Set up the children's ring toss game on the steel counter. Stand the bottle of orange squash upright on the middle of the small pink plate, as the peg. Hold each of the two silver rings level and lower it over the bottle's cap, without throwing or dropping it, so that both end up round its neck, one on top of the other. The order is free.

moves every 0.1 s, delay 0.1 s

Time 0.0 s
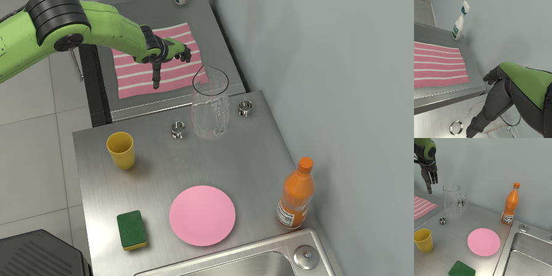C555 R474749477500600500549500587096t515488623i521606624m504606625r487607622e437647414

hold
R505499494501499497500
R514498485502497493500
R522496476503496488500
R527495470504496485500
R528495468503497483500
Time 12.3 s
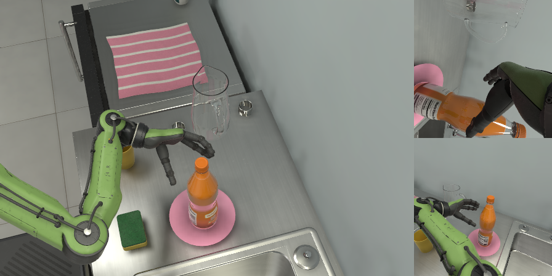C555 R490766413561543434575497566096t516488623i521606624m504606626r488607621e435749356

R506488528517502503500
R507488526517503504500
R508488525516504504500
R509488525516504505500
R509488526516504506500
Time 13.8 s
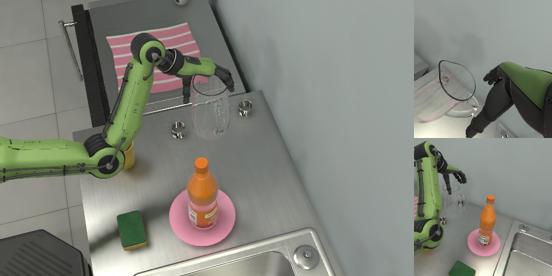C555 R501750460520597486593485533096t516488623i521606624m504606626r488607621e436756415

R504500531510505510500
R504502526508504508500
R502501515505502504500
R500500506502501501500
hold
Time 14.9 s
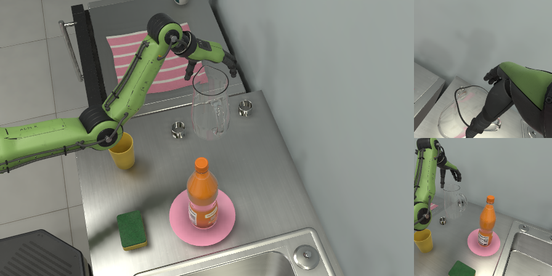C555 R503750476503600501597496524096t515484622i521610622m504609624r488608621e435746427

Rt500487489m500513490r500515489
Rt501493493i500507494m500511492
Rt497497497m500505496r500506494
Rt499499498
R500501500500500499500t500503502i500497503m500498502r500500501
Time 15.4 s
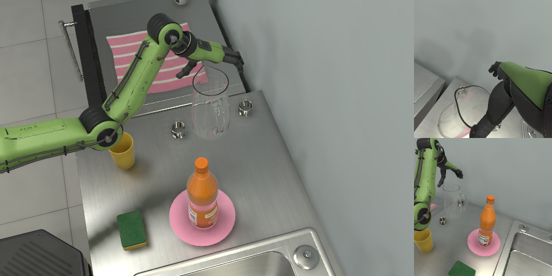C555 R503750476503600501597496524096t515464607i521630607m504629609r488628607e435746427

R499508499500499494500i500496502m500498501r500498502
R497515498501498489500i500497502m500497502
R496519498501497487500t500503503i500496503
R495519498501496489500t500501501i500498502m500497503r500497502
R495519499501498493500t500502502i500499501m500499501
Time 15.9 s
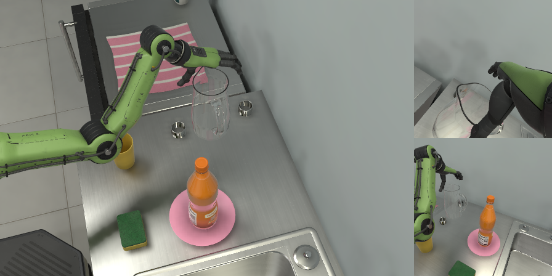C555 R502756475517599502595483527096t515467610i521626610m504627611r488628607e433757421

R496517500t501509505i500495503m500496502
R498514500t500501501i500499500m500499500
R499510501t500505503i500496502m500498501
R500506500t500496498i500502499m500501500
R500502500t500499500i500500501
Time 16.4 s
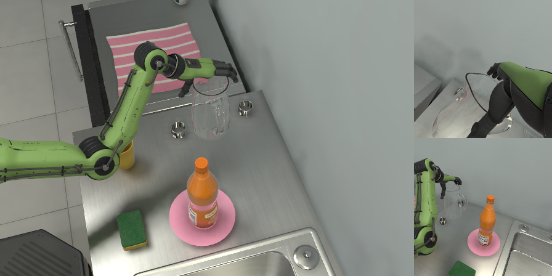C555 R501764474523597504593477528096t515472613i521622613m504624613r488625609e431764416

Rt500504503i500497502m500498501
Rt500498499i500501499m500500501
R500500500500500501500t500501501i500497502m500497503r500497503
R501500501499502505500t500502501i500498503m500496504r500496504
R502500501498503508500t500503502i500497503m500495504r500495504
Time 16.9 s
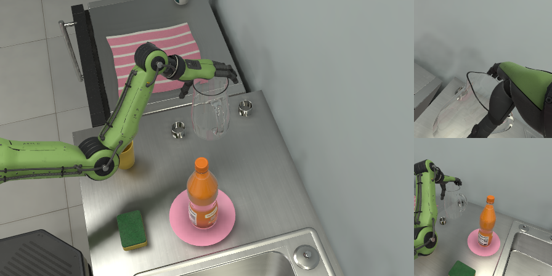C555 R501765474522597503593478528096t515472614i521621613m504623614r488624610e431764416

R501500501499502506500t500503501i500496503m500495503r500494504
R500500501500501503500t500502501i500494504m500495503r500494504
Rt500502501m500495503r500495503
R499500499500500500500t500502502i500499500m500496503r500495503
Rt500503502i500500499m500496503r500495503
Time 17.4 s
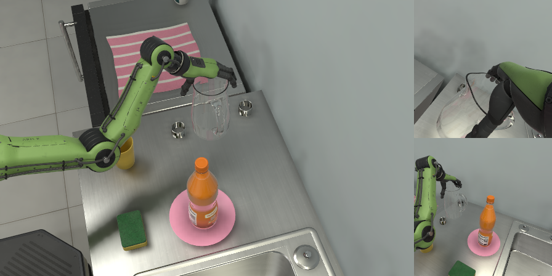C555 R501764475514599501596486525096t515477616i521616619m504615620r488616616e432760420

Rt500503502m500495503
Rt500503502m500495503r500496503
Rt500503502i499500500m500495502r499495503
Rt500504502i500501500m500499500r500498501
Rt500506503i500501500m500500499r500500499
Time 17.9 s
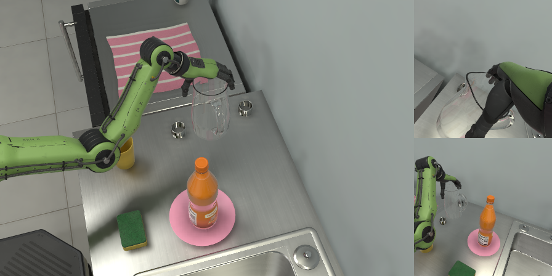C555 R501765475514599501596486525096t515481620i521617617m504609624r488610620e432761420

Ri501500500r500501499
Rt500504502i500499500
Rt500505502m500501500
Rt500505502
hold
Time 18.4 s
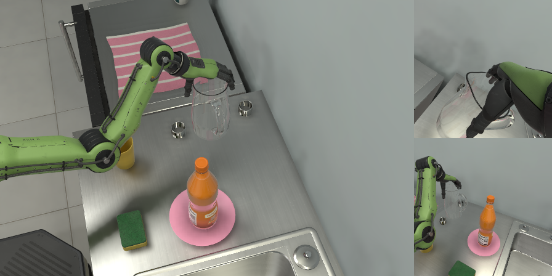C555 R501765475514599501596486525096t515488623i521617617m504610623r487611620e432761420

Rt500504501
Rt500507502i500498501m500498500r500499500
Rt500519503i500491503m500494501r500497501
Rt501531503i499484506m500490502r500495501
Rt501533502i499483506m500488502r500494502
Rt500528501i499484506m500487502r501494502
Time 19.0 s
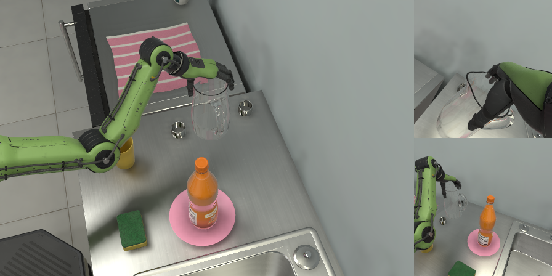C555 R501765475514599501596486525096t515500626i521614618m504609623r487609620e432761420

R501496500
R501493500
R500489500t498526500i500483505m501487502r501494502
R499486500
Rr501498501
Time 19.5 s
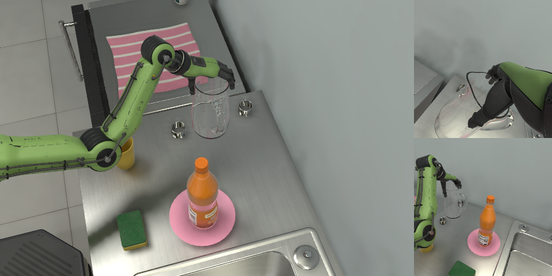C555 R502763475514599501596486525095t516500626i521613619m504608624r487607621e432760420

R497490499
Rt497529500i499487504
Ri499488504r501494502
hold
R499496498499500499500
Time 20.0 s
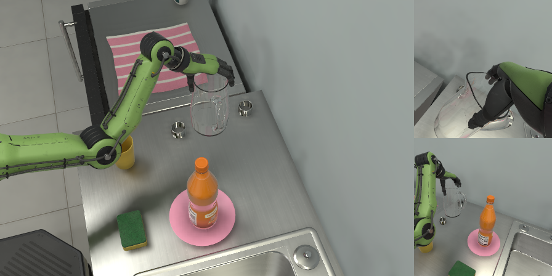C555 R501761475514599502596486525095t515500626i521612619m504607624r487607621e432759421

R500496495499501499500r501499500
R501496490499503499500
R503497483499505499500r502494502
R506496476499508500500
R508496471500510500500
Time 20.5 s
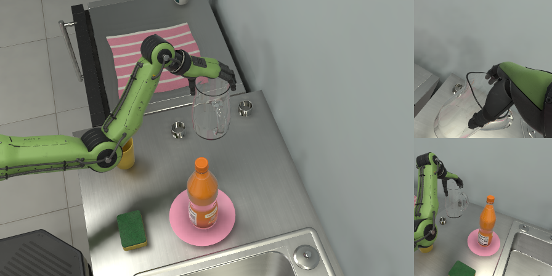C555 R503761470514599500597486521095t516500626i521612619m504607624r487607621e433759419

R508496468500511499500r501495501
R508497467499511499500
R508496468499512500500
R507497471499511500500t497529500r501499500
R505499477499509499500
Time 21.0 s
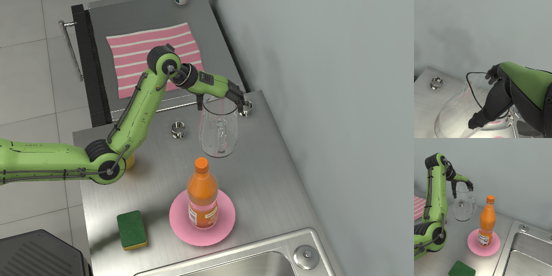C555 R508761455514599498599486500095t515500626i521612619m504607624r487607621e437758410

R503501483499506499500
R501502489499504499500r502494502
R499504494499503500500
R498504497
R498502498t498528501r501498501
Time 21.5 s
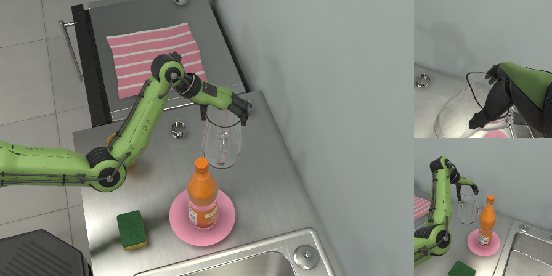C555 R510764449513599497599486492095t514500626i521612619m504608624r488607621e438759405

hold
R499502499t499514501i500494502m500494501r501499500
R500502499500500500500t500501500i500500501m500499500r500499500
Rt500499500i500501499m500502499r500501500
R500501499t500498500i500502498m500503498r500502499
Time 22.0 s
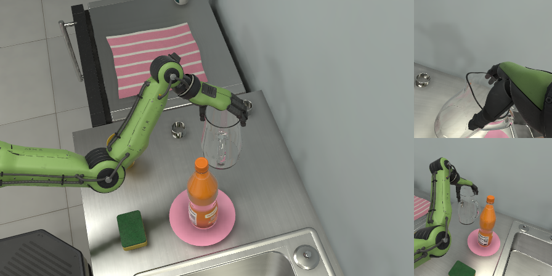C555 R510764448514599497599486492096t515497625i522614619m504608624r487608621e437759404

Rt500498500i500503497m500504498r500504498
Rt500493498i499510493m500508495r500507496
Rt500480491i499513491m500511493r500511492
Rt501471483i499511493m500510493
Rt503474481i500506496r500508494
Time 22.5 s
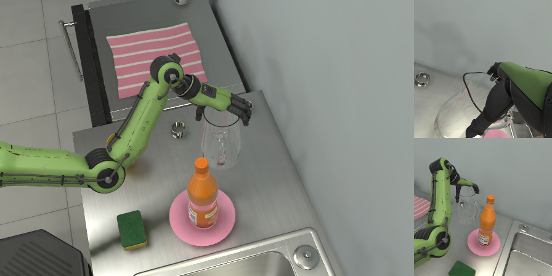C555 R510765448514599496599486491096t515482620i521625610m504619617r487618614e437759404

Rt498491493i500501500m500503498
Rt498501500i500497502
Ri500495504
Ri500495505
Rt500502502i500497503
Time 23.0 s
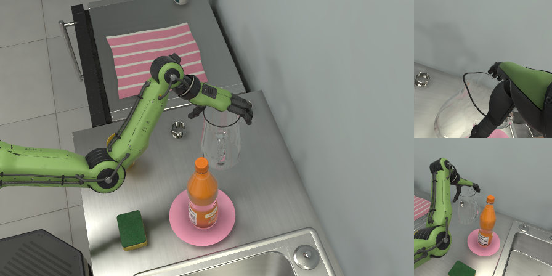C555 R510765448514599496599486491096t515468611i521625611m504623614r487624610e437759404

hold
hold
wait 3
R498487501500499500500
R497475501500498500500
R497468504500495500500
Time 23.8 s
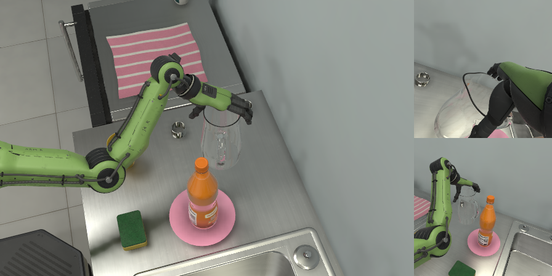C555 R510763448514599496599486492096t515470613i521623613m504623614r487624610e438758405

R497469510499493500500
R497478521498488500500
R497490530497484499500t500503501i500496503m500496503r500496503
R499500534496483498500t500509505i500488508m500488508r500488508
R501506534496483498500t500511506i500488508m500488508r500488508
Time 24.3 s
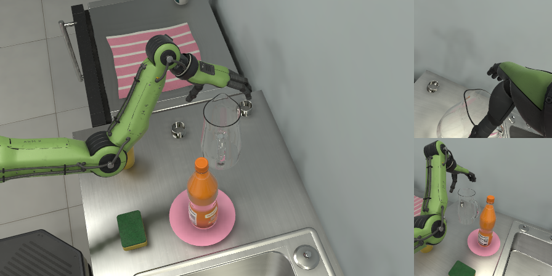C555 R508750456515599496598486510096t515471613i521622614m504623615r487623611e438752413

R503510532496484497500i500487508m500488507r500488507
R505513530495484496500t500505503i500488506m500488504r500489505
R507514528494484495500t500504502i500487503m500488502r500489503
R509515525494484494500t500505503i500488502m500490501r500490501
R510516523493485494500t500506503i500488500m500487500r500488500
